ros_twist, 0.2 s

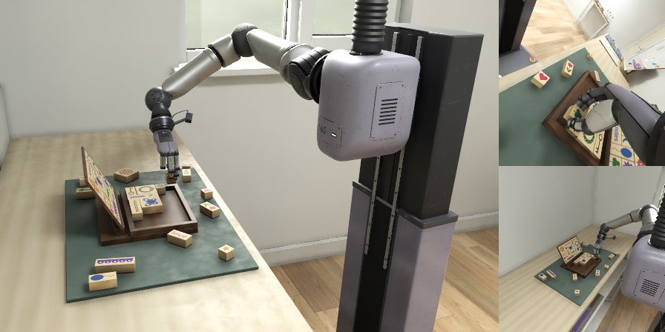R 370 -343 79, 0 0 -100, 10 99 0, 21, tips 12 22 105, 20 55 106, 5 56 106, -8 35 49. Base. Camera 702 812 580, -41 -84 -37, -90 43 3

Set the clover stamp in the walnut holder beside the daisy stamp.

twist: {linear: {x: -0.005, y: -0.001, z: -0.024}, angular: {x: 0.00, y: 0.00, z: 0.00}}
gripper: {position: 0.007}
thumb: {thumb_x: 0.000, thumb_y: 0.000, thumb_z: 0.000}
index: {index_x: 0.000, index_y: 0.000, index_z: 0.000}
middle: {middle_x: 0.000, middle_y: 0.000, middle_z: 0.000}
ring: {ring_x: 0.000, ring_y: 0.000, ring_z: 0.000}
cmd_vel: {linear: {x: 0.000, y: 0.000}, angular: {z: 0.00}}
